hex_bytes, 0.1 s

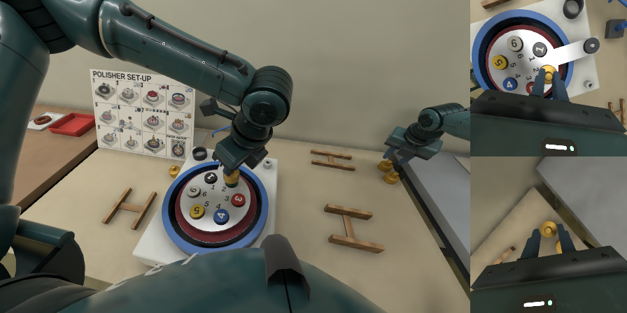R 554 427 420, 23 94 25, 73 0 -68, 34. L -8 302 266, -25 94 23, 67 -1 74, 15. Base. Head 12 45. Camera 1267, 0 71 71, 100 0 0

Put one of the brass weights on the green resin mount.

7E47FA84580D8097F6B0E7EB7FF83D800800800FF4800800800800800
